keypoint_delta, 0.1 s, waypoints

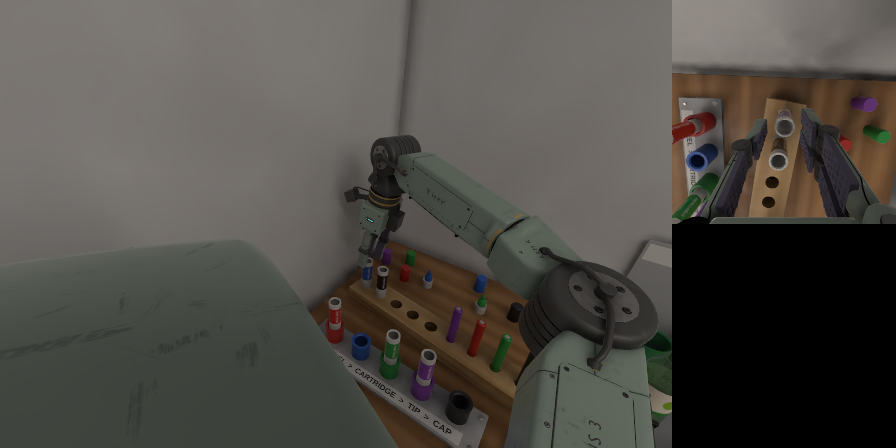R 74 439 586, -14 99 10, 59 0 81, 38. Base. Camera 1364, 0 52 85, 100 0 0

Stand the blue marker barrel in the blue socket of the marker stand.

R500520501505501505496501494 B500500500
